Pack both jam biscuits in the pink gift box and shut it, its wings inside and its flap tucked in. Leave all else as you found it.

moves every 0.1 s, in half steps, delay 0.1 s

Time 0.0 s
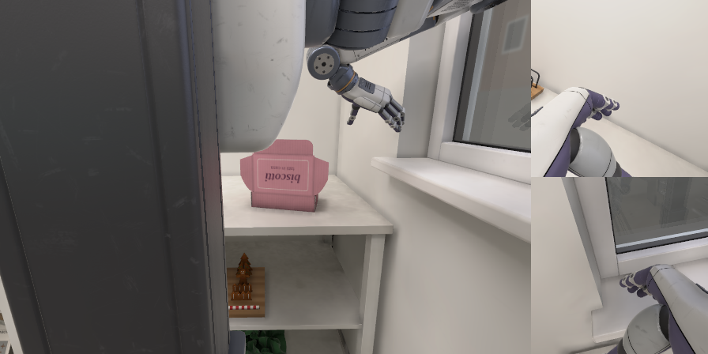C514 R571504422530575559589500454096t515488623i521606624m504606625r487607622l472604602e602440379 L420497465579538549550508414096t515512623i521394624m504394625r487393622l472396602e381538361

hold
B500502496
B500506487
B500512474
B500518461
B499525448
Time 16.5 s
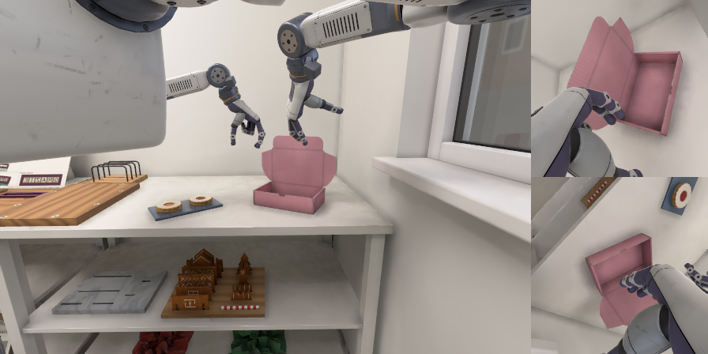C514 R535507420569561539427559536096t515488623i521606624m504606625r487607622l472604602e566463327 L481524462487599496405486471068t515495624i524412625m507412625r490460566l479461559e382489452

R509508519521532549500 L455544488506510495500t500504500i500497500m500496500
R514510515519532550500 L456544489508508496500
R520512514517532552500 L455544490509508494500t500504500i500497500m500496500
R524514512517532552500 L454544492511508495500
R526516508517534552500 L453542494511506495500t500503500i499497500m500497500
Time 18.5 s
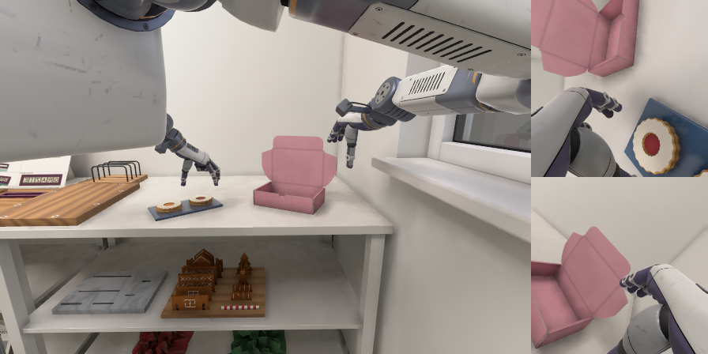C514 R551523424489588546480453586096t515488623i521606624m504606625r487607622l472604602e566488300 L444554461495595530402500482093t515507624i524399625m506399625r490460566l479461559e344487436

L500558500
L500542503
L500532500
L500526497
L501516498
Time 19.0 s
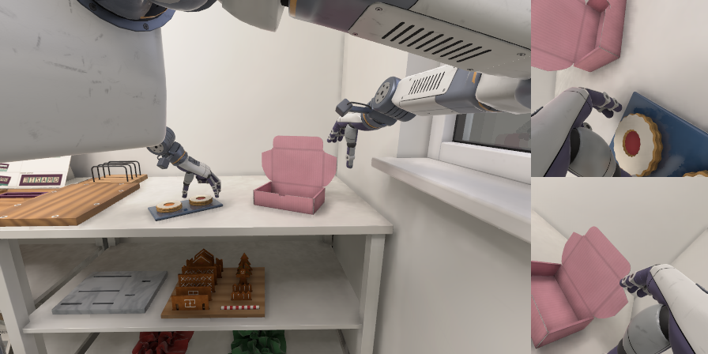C514 R551523424489588546480453586096t515488623i521606624m504606625r487607622l472604602e566488300 L444566461494595530402499482093t515507624i524399625m506399625r490460566l479461559e346493435

hold
hold
Lt500494500i500506500m500506500
Lt500488500i500512500m500512500
Lt500488500i500512500m500512500
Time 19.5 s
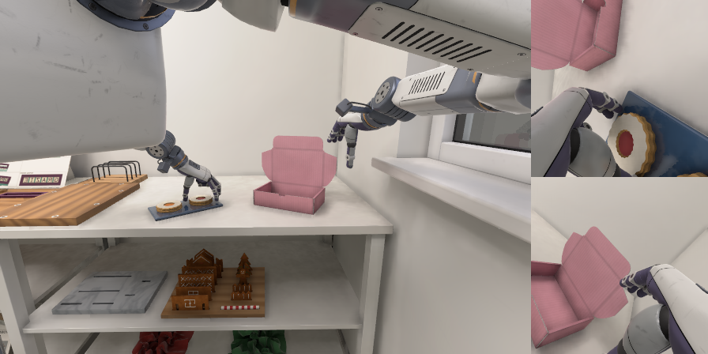C514 R551523424489588546480453586096t515488623i521606624m504606625r487607622l472604602e566488300 L444568461494595530402499482080t515501625i524406626m506405625r490460566l479461559e346493435

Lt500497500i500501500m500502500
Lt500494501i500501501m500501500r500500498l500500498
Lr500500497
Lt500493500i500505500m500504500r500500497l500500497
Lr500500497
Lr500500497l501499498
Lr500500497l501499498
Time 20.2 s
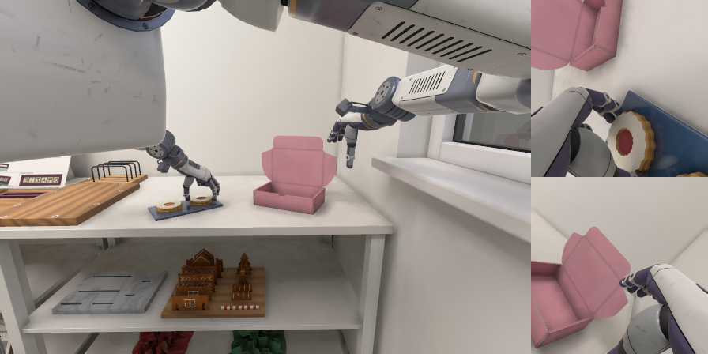C514 R551523424489588546480453586096t515488623i521606624m504606625r487607622l472604602e566488300 L444568461494595530402499482073t515497624i524409625m506410625r490460561l479460556e346493435

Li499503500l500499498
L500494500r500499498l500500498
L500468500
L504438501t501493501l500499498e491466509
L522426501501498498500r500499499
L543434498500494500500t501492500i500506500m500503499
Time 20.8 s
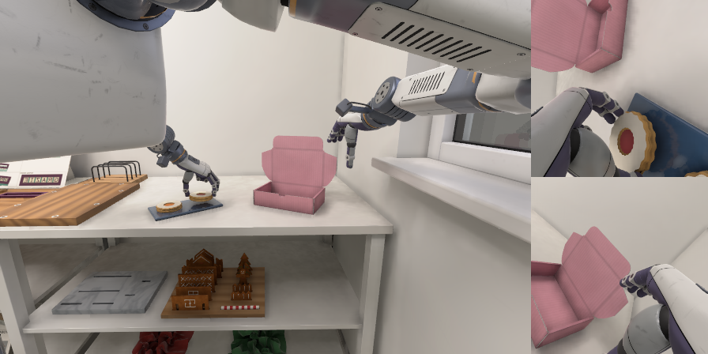C514 R551523424489588546480453586096t515488623i521606624m504606625r487607622l472604602e566488300 L445559461494595531402500482071t515496625i524408625m506412625r490459559l478459553e345489437

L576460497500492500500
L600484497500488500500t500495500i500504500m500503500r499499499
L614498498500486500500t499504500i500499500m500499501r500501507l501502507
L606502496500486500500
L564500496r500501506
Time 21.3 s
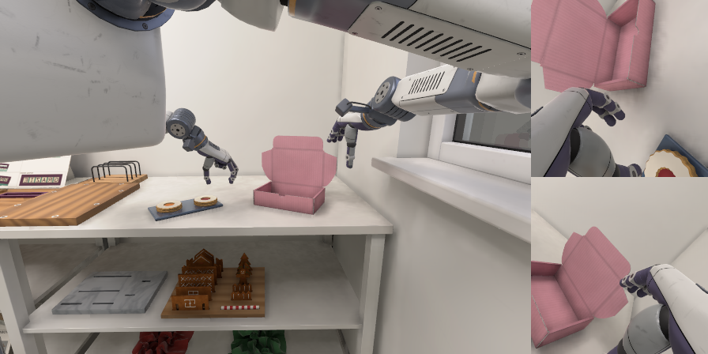C514 R551524424489588546480453586096t515488623i521606624m504606625r487607622l472604602e566488300 L467552460492595529404500473062t515491625i523414625m506414625r490459561l479460556e367502443

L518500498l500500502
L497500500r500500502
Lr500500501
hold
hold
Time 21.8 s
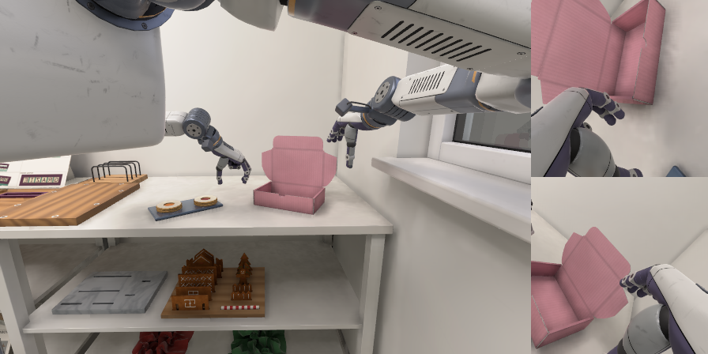C514 R551523424489588546480453586096t515488623i521606624m504606625r487607622l472604602e566488300 L472553460491595530404500471065t515493625i524413625m506413626r490460566l479461559e370503443

L457502499500510500500t500506500i500494500m500494500
L408506499500518500500t500507500i500493500m500493500
L381508499500522500500t500513500i500488500m500488500
L386506498500522500500
L432504499500514500500
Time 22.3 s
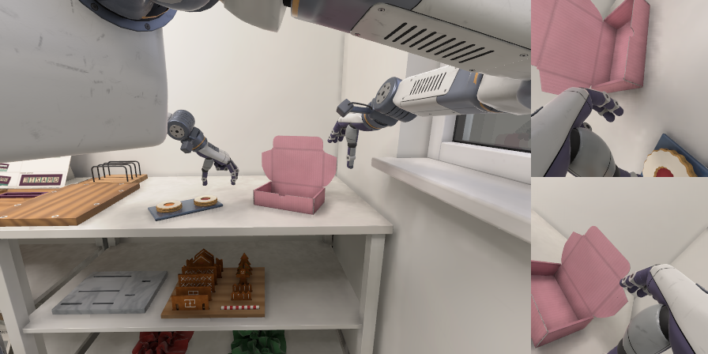C514 R551523424489588546480453586096t515488623i521606624m504606625r487607622l472604602e566488300 L454554460495595531402500483087t515505625i524402625m506403626r490460566l479461559e349492438

L476502500
hold
hold
L500528500497500500500
L499556502
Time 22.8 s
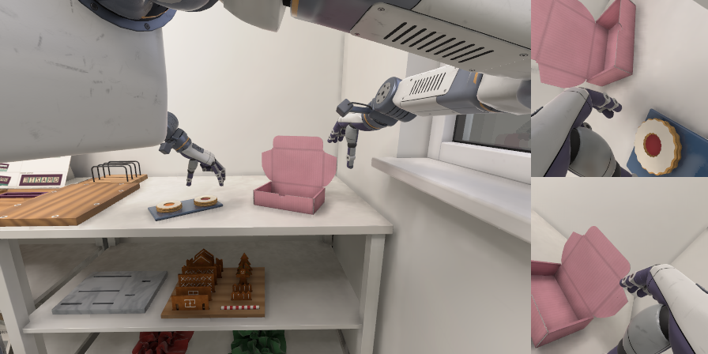C514 R551524424489588546480453586096t515488623i521606624m504606625r487607622l472604602e566488300 L449554460496595531401500487093t515507624i524399625m506400626r490460566l479461559e347490437

L500560500
L502544501
L500534500
L500528500
L498516499
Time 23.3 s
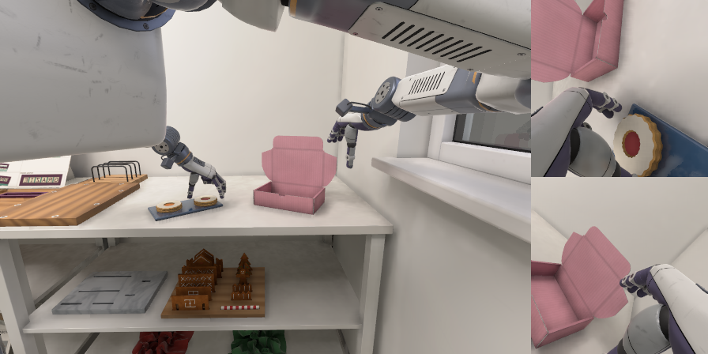C514 R551524424489588546480453586096t515488623i521606624m504606625r487607622l472604602e566488300 L449567460496595530401500487093t515507624i524399625m506400626r490460566l479461559e349495436

L500506500
hold
Lt500495500i500506500m500505500
Lt500488500i500512500m500511500
Li500512500m500511500
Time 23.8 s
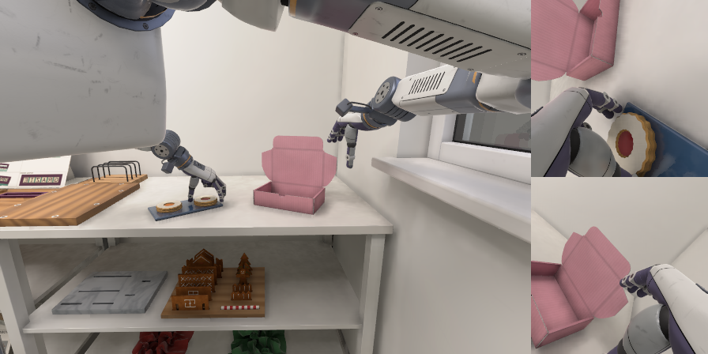C514 R551523424489588546480453586096t515488623i521606624m504606625r487607622l472604602e566488300 L449568460496595530401500487086t515504625i524403626m506402626r490460566l479461559e349495436

Lt500492500i500504500m500504500
Lt501500500
Lt501495500i500503500m500501499r500500499
Lt500493500i500505500m500503499r500500497l500500497
hold
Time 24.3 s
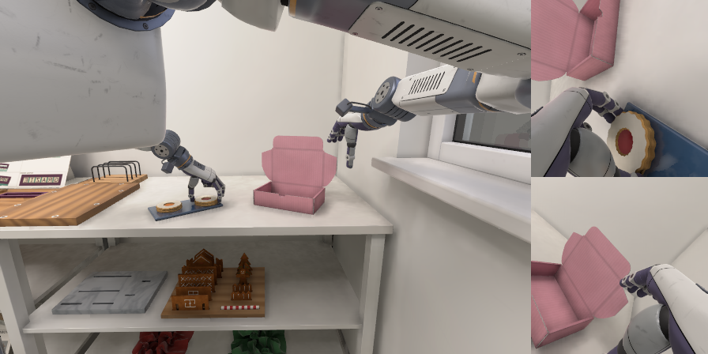C514 R551523424489588546480453586096t515488623i521606624m504606625r487607622l472604602e566488300 L449568460496595530401500487073t515498624i524409625m506410625r490460565l479461559e349495436

Lt500492500i499506500m500504500r500500497
Lr500500497l501499498
Ll501499498
L500494500r500500497l500499498
L500470500
L503442500t500491501r500499498l500500498
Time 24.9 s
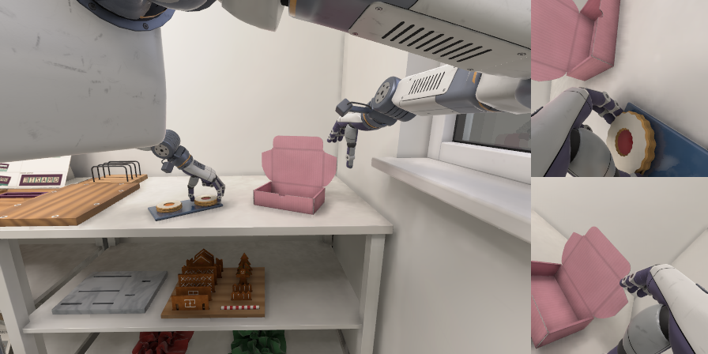C514 R551523424489588546480453586096t515488623i521606624m504606625r487607622l472604602e566488300 L449566460496595530401500487072t515498624i524410625m506411625r490460560l479459554e348494436

L516428499500498500500
L534430500500496500500
L566454497500490500500r499499499l500499499e555520526
L594480498500486500500
L609496499500484500500
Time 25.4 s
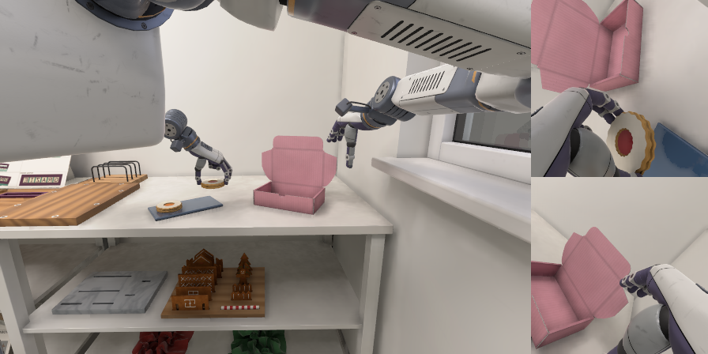C514 R551523424489588546480453586096t515488623i521606624m504606625r487607622l472604602e566488300 L461552459494595530402500481072t515498624i523410625m506411625r490458558l478459552e358496441

L610500500500484500500
L610502497500484500500
L610502497500484500500
L608502496500484500500
L610502497501484498500
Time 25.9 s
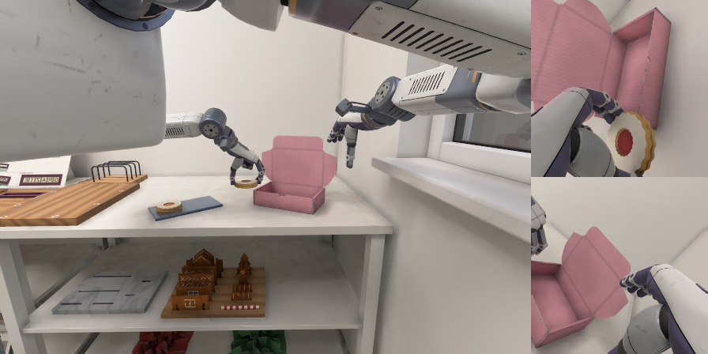C514 R551523424489588546480453586096t515488623i521606624m504606625r487607622l472604602e566488300 L489553459490596528406499467072t515498624i523410625m506411625r490458558l478459552e388509444

L609502499503486500500
L609500499503484500500e618504485
L610500497501484498500
L610500497500484500500
L610502497500486500500
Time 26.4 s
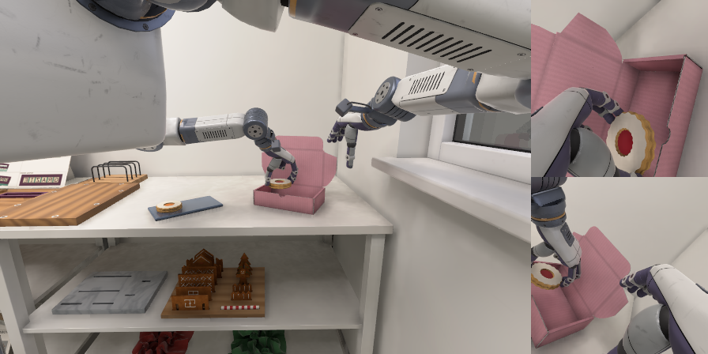C514 R551523424489588546480453586096t515488623i521606624m504606625r487607622l472604602e566488300 L515553458486595526411499455072t515498624i523410625m506411625r490458558l478459552e413511440

L602500498501486498500
L566500497501490498500
L524500500
hold
hold
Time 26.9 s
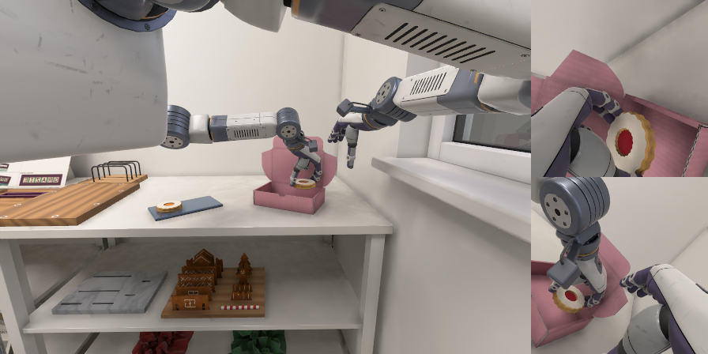C514 R551523424489588546480453586096t515488623i521606624m504606625r487607622l472604602e566488300 L531553457484595525415499448072t515498624i523410625m506411625r490458558l478459552e435508432

hold
hold
L500530500503500500500
L496558499
L494570498
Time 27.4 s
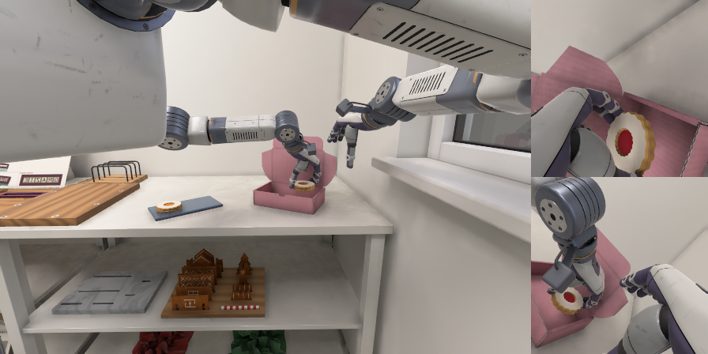C514 R551523424489588546480453586096t515488623i521606624m504606625r487607622l472604602e566488300 L531559457484595526415500448072t515498624i523410625m506411625r490458558l478459552e434510431

L497560500e502514487
L500548500
L500534500t501494500i500504500m500502500
L501516498t500498500i500501500m500501500
L500504500t500501500i500499500m500499500
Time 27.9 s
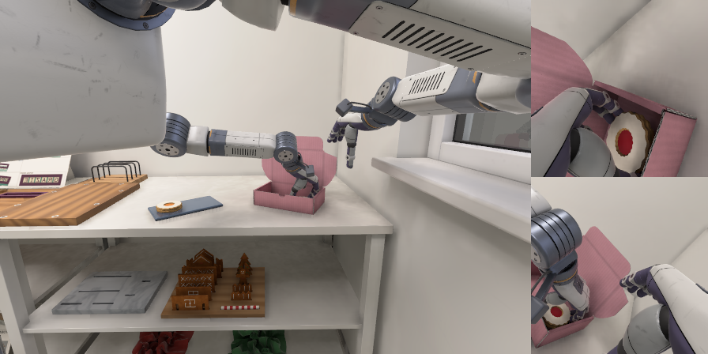C514 R551524424489588546480453586096t515488623i521606624m504606625r487607622l472604602e566488300 L531570457484595527415500448073t515499624i524410625m506411625r490458558l478459552e435513428

Lt500503500i500497500m500497500
Lt500505500i500495500m500495500
Lt500506500i500493500m500493500r500500502l500501502
Lt500502500i500495500l501503503
Li500498500r500501506l501502504
hold
